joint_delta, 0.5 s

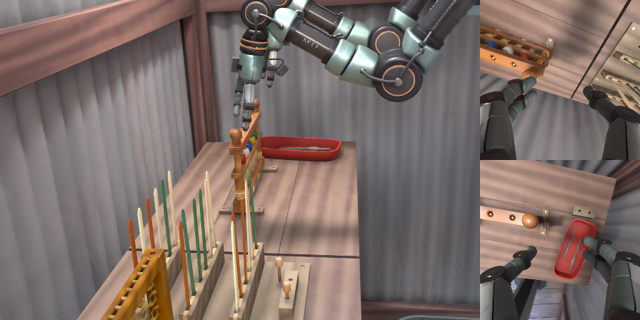R joints 29 -6 93 -7 -110 76, 583 -207 270, 20 -1 -98, 22 -97 6, 69, tips 0 -44 145, 12 43 147, -12 42 147. L joints 28 -6 94 -6 -110 -74, 582 202 271, 21 -1 -98, -27 96 -6, 69, tips 0 44 146, 12 -43 147, -12 -43 147. Torso joints 857. Base. Camera 346 1371 613, 20 -92 -35, -98 -19 -7

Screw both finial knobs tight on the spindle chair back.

R473528553532501463501t500499500i500501500m500500500 L473523552519501533501t500501500i500500500m500499500 B500500500
